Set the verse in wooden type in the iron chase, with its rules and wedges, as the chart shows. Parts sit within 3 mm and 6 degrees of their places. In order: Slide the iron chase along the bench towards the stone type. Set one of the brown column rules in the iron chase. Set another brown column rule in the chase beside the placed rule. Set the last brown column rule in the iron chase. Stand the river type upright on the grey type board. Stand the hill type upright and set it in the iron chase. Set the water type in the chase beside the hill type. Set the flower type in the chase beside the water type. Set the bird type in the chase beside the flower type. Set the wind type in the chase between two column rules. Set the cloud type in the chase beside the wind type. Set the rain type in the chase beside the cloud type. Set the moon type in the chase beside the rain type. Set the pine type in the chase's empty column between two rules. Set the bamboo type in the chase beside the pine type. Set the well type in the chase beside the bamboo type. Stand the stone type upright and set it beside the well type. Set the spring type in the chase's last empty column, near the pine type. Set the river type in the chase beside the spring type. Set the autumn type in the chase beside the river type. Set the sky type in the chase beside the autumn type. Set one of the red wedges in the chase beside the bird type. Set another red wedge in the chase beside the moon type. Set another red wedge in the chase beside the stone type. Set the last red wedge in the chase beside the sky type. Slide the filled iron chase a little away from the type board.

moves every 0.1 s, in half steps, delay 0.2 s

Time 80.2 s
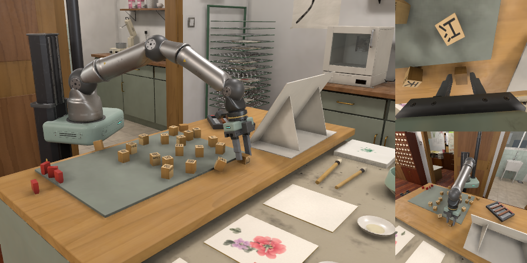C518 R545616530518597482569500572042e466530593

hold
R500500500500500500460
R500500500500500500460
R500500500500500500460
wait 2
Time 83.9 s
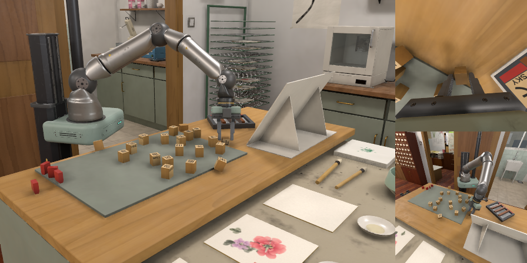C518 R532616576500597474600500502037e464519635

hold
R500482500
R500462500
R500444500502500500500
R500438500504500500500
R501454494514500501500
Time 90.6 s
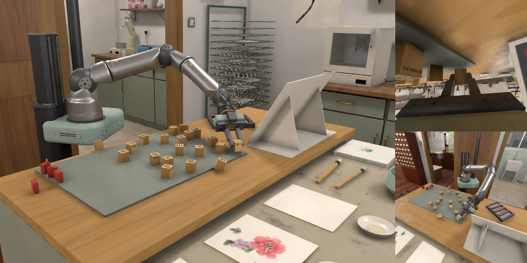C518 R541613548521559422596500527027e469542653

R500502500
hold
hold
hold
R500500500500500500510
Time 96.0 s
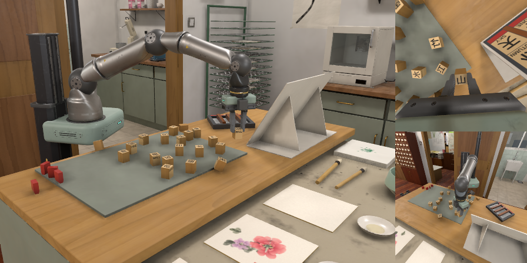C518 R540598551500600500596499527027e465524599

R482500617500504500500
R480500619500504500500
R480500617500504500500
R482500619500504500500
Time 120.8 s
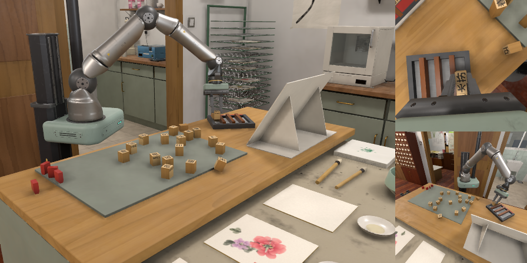C518 R527606642504595468401500486027e451503640

R500510502
R500512502
R500512502
R498510502
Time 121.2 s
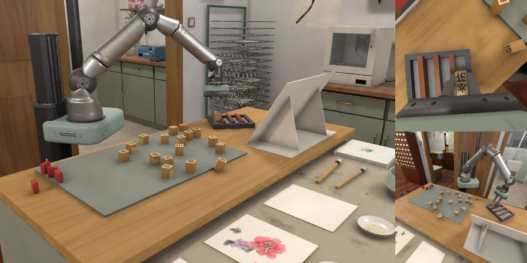C518 R527608643504595468401500486027e451504641

R498508502
hold
hold
hold
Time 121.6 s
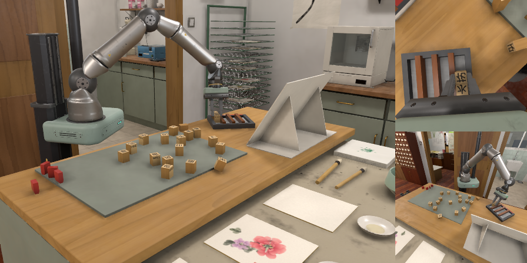C518 R527611643505595468401500486027e452505641

R500500500500500500510
R500500500500500500508
R500500500
hold
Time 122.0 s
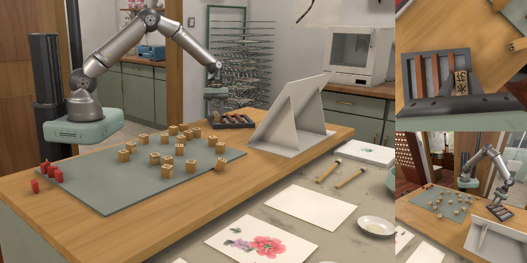C518 R527611643505595468401500486037e452505641

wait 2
R500482500
R500464498500502500500
R495458486502506500500
R491464467502512500500e481478486
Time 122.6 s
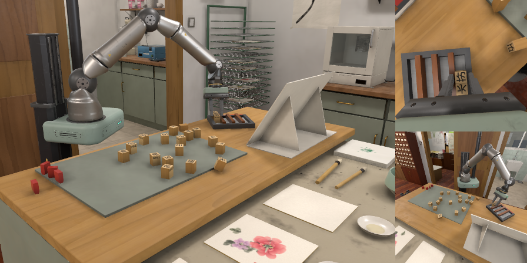C518 R527609643505595468401500486035e451504641

R481476438504524500500e484478479
R473492417506534501500
R469500399506542501500
R467502393506544501500
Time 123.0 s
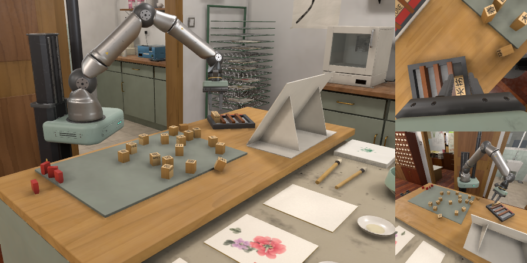C518 R524602636501595469400500496035e448499638

R465502391506544499500
R465500389506544499500
R467500391506544497500
R467502391506546497500
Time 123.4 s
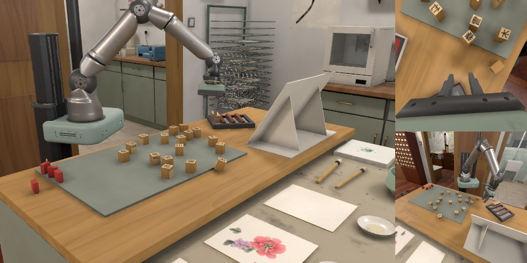C518 R517602612493597475404500529035e445495627

R465500391506546497500
R467500391506544497500
R469500391506544497500
R469500391504544496500
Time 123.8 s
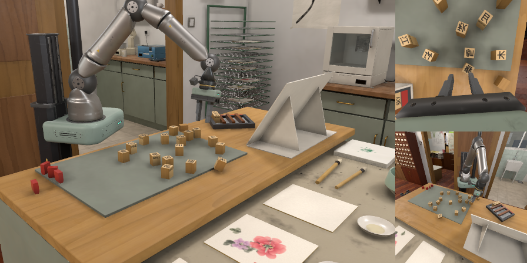C518 R509602588488598484420500560035e443493616

R469500391505544494500
R469500391503544494500
R469500391503544494500e502514456
R469500391503544494500
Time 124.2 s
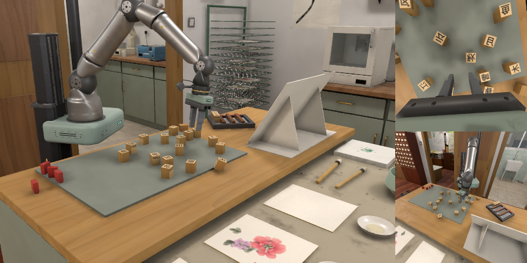C518 R501602564487599492446500584035e442494604

R469500389503544492500
R469500389501544492500
R469502389501546494500
R471502389501544494500
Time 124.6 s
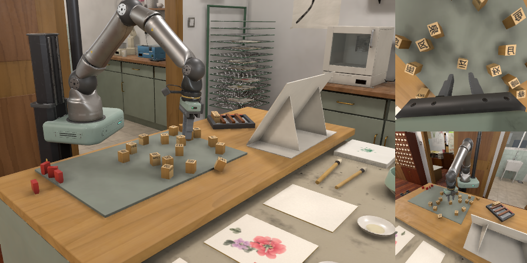C518 R493602536491600499482500598035e442499590

R472500387499544492500
R471500391499544492500
R474502405499538494500
R479504422498530496500
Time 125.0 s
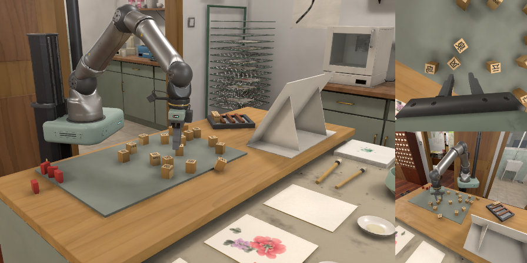C518 R487602514496600501512500599035e441504580

R486508451498520498500
R494514473498510498500
R499510490
R500504498
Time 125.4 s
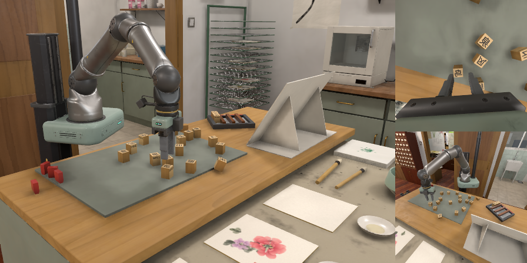C518 R482603497499600501535499594035e440511570

R502502500
hold
hold
hold
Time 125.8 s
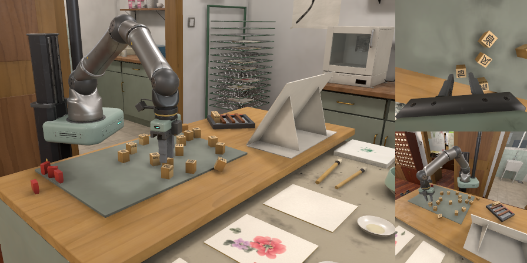C518 R482604496500600500537500593035e440512569

R500516500500502500507
R500532500
R502538500
R502532500
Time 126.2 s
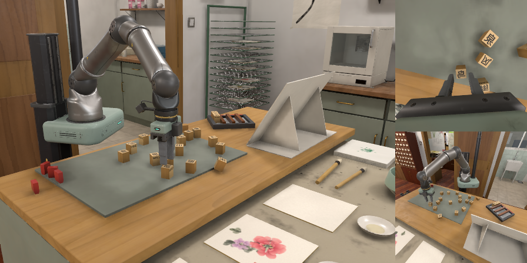C518 R482607496500600500537500593042e441513569

R500518500
R498506500
hold
hold
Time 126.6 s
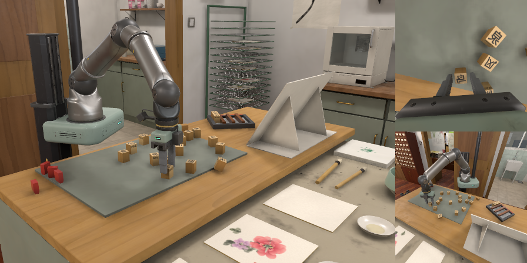C518 R482613496500600500537500593042e442516567

R500500500500500500460
R500500500500500500460
R500500500500500500473
hold
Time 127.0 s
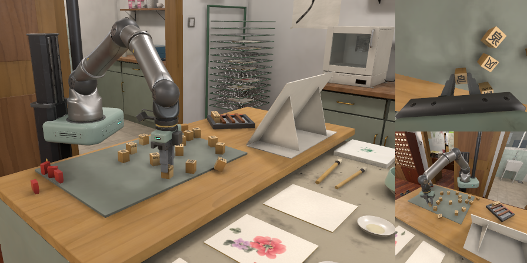C518 R482613496500600500537500593027e442515567

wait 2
R500482500
R500460500
R500438502e494478518
R503428506500502500500
R510446527500506500500
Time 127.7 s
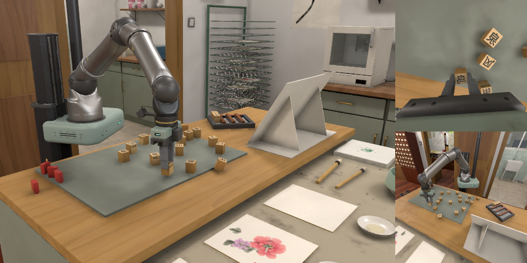C518 R482608496500600500537500593027e441514568

R514472549500510500500
R524490576500516500500
R532496599500522502500
R535500609500524502500
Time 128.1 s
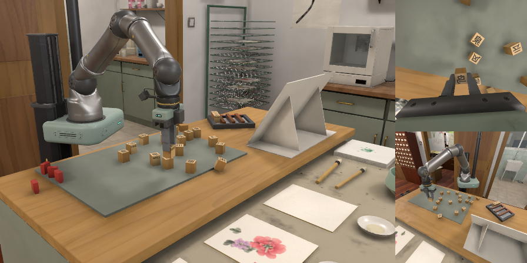C518 R484597502500600500541500591027e440507575

R534500613500524500500
R535500611502524500500
R534500613502524500500
R536500614500524500500
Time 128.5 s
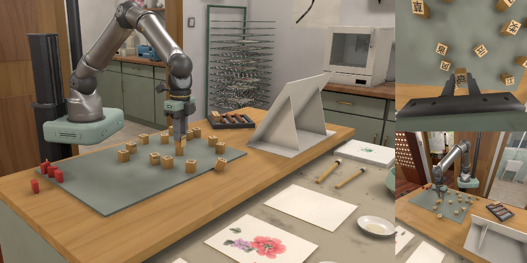C518 R492597525500600499557501582027e442499590

R534498613500524500500
R534500613502524500500e502488566
R535500611502524500500
R537500612500524500500
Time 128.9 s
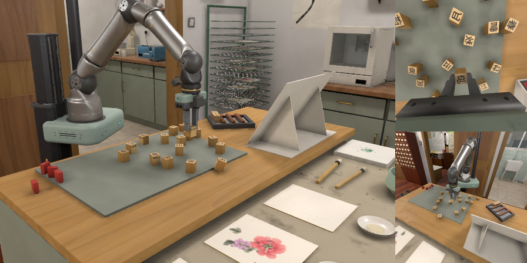C518 R500596550500600499571500570027e442494605

R534500613500524500500
R536500614500524500500
R536500614502524500500
R535500611502524500500
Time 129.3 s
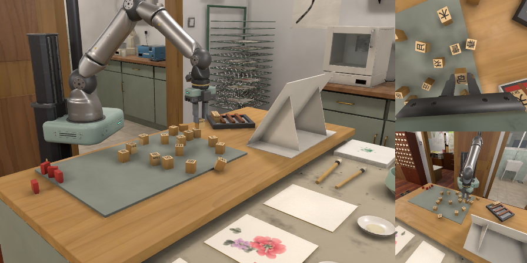C518 R508596575500600500583500555027e442493619

R535500611500524500500
R534500613500524500500
R534500613500524500500e507518561
R535500611500524500500
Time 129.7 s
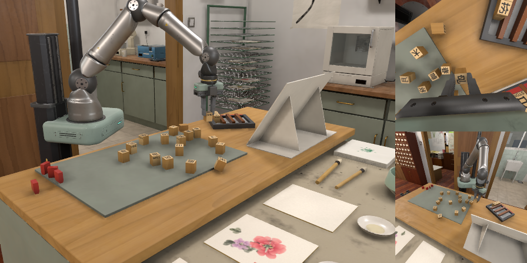C518 R517596600500600500592500539027e443494631

R533500607500522500500
R528502589502518498500
R520506566502514498500
R513520537500510500500
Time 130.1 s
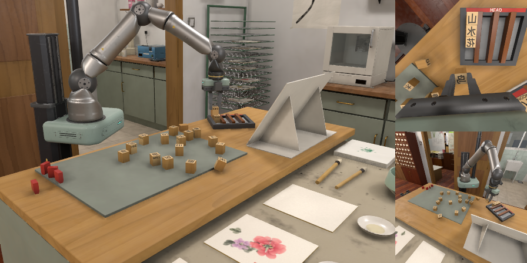C518 R525596625500600500598501521027e445499644

R507536517
R502536504
R498528498
R500516498
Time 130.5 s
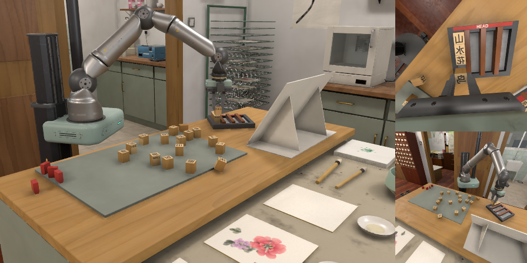C518 R528601635500600500599500514027e448503649

R500506500
hold
R500500500
hold
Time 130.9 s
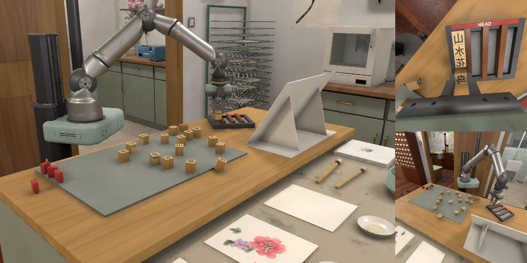C518 R528605635500600500599500514027e449504649

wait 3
R500502502
R502504502
R502508502
R502510502
R502510504
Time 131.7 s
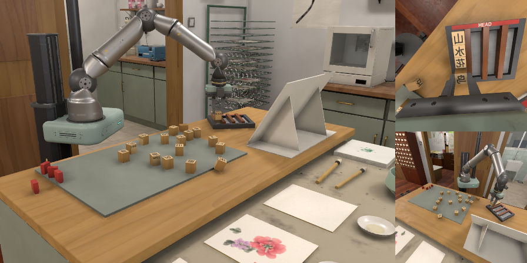C518 R528605635500600500599500514027e449504649

R502510504
R502510504
R500510502
R500510502
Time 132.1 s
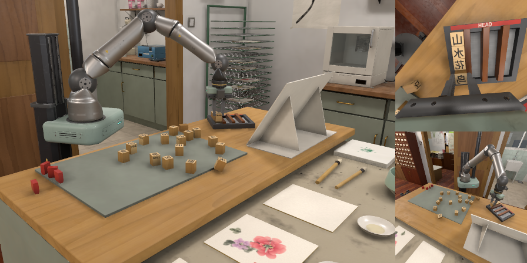C518 R528608636500600500599500514027e450506649

R500512502
R498510502
R498510502
R500506502
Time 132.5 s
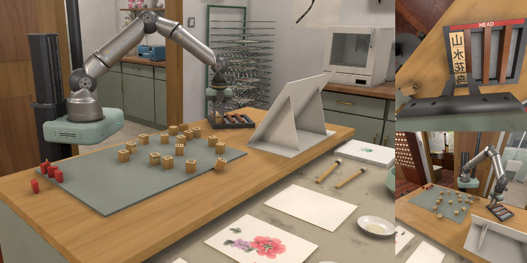C518 R528610636500600500599500514027e451507650

hold
hold
R500502502500500500510
R500502502500500500508
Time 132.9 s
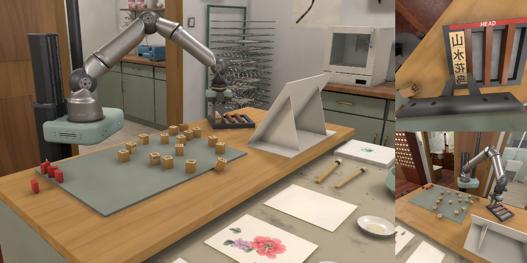C518 R528611636500600500599500514027e451507650

hold
hold
hold
hold
R500480500
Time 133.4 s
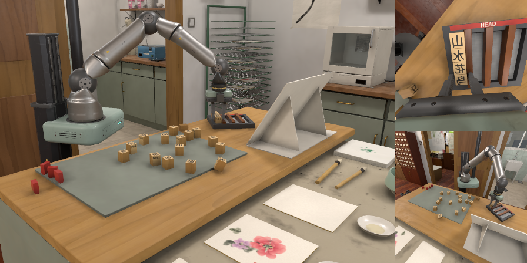C518 R528612637500600500599500514035e451507650

R500462498
R495458486
R489464467500498500500
R477478438500494500500
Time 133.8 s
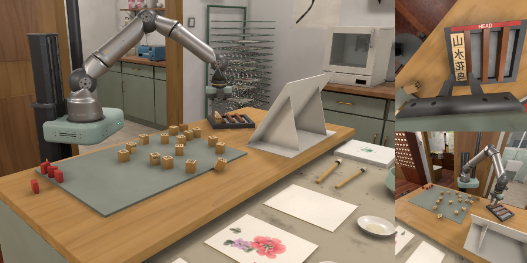C518 R528606636500600500599500514035e450505650

R467492415500492500500
R465500399500490500500e491478459
R461500392500490500500
R459500388500490500500
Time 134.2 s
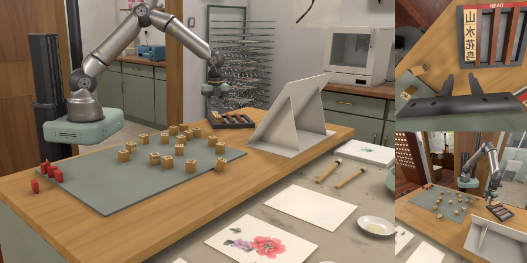C518 R522602621500600500598500519035e446500643

R459500388500490500500
R459500390500490502500
R459500390500490502500
R459500390500490500500
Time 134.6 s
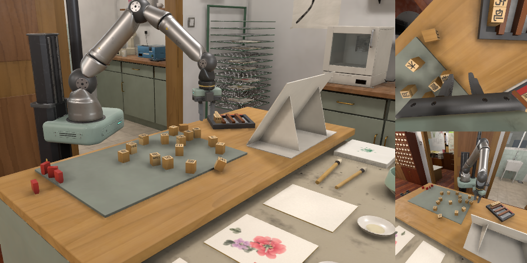C518 R513602596500600500596500527035e444495632

R461500390500490500500
R461500390498490500500
R459500390498490500500
R459500390500490500500e502508448
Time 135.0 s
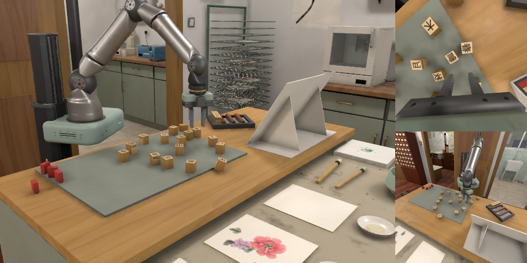C518 R503602572500600500594500534035e444494619

R461500390500490500500
R461500390500490500500
R459500388500490500500
R459500390498490500500
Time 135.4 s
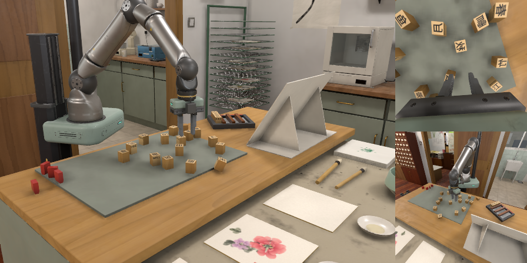C518 R494602547500600500591500542035e444495607

R461500392498490500500
R466500405500490500500
R471502421500492500500
R482506450
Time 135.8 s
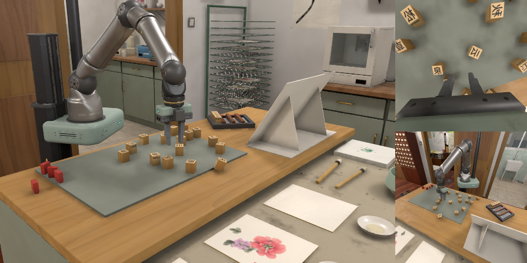C518 R485602523500600500587500549035e443499592

R492512477
R499510492
R498506496
R498502498500498500500
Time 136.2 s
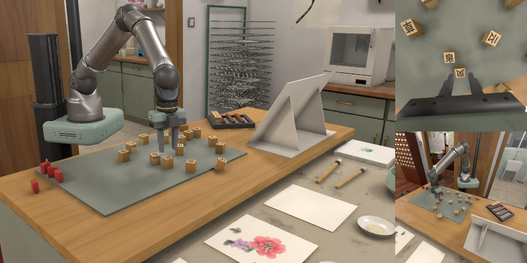C518 R481604514500600500586500551035e442503584

hold
hold
hold
R500516500500500500507
R498532500
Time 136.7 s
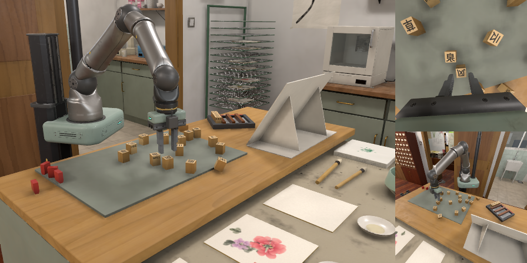C518 R481604513500600500585500552035e443503583

R500536500
R500532500500498500500
R500520500
R500506500
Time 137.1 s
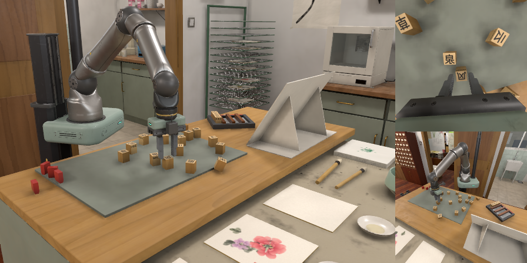C518 R481610513500600500585500552039e444505582

hold
hold
hold
hold
R500500500500500500460
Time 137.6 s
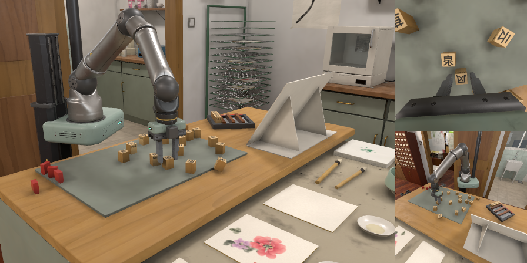C518 R481612513500600500585500553042e444507581

R500500500500500500460
R500500500500500500466
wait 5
R500482500
R500462500
